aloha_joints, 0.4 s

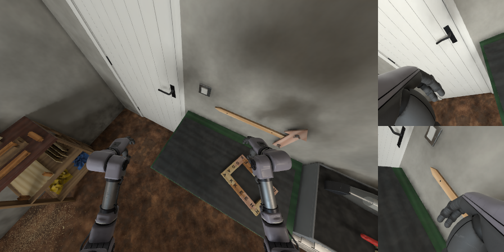R joints -8 17 122 13 -76 10, 430 -330 1151, 0 0 -100, 100 0 0, 66, tips 15 6 124, 24 87 126, 5 87 126, -11 40 66, -27 38 59. L joints -8 17 122 12 -76 9, 429 330 1150, 0 0 -100, -100 0 0, 66, tips 15 -7 124, 24 -87 125, 5 -87 126, -11 -40 66, -27 -38 59. Torso joints 753. Base. Head 0 63. Camera 223 0 1846, 45 0 -89, 0 -100 0
[-0.143, 0.296, 2.136, 0.209, -1.330, 0.163, 0.68, 0.015, -0.007, 0.124, 0.024, -0.087, 0.125, 0.005, -0.087, 0.126, -0.011, -0.040, 0.066, -0.027, -0.038, 0.059, -0.140, 0.302, 2.137, 0.219, -1.333, 0.170, 0.69, 0.015, 0.006, 0.124, 0.024, 0.087, 0.126, 0.005, 0.087, 0.126, -0.011, 0.040, 0.066, -0.027, 0.038, 0.059, 0.753, 0.000, 0.000, 0.000, -0.001, 1.099]

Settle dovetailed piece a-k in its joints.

done
